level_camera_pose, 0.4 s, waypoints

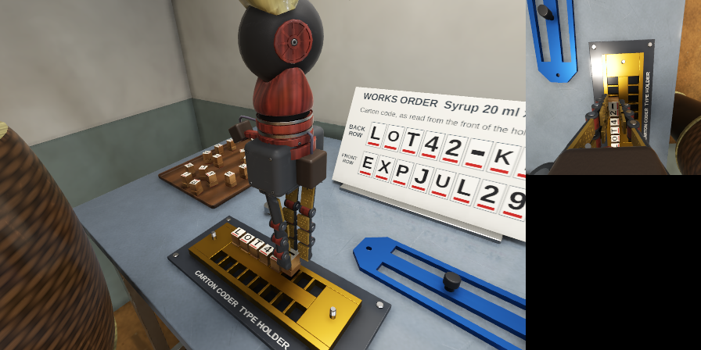R 14 300 309, -1 100 0, -68 0 -74, 19. Base. Camera 370, -4 49 87, 100 9 0
R503575327499600500432500426019 B500500500

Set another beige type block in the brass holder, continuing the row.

R503575328499600500432500426011
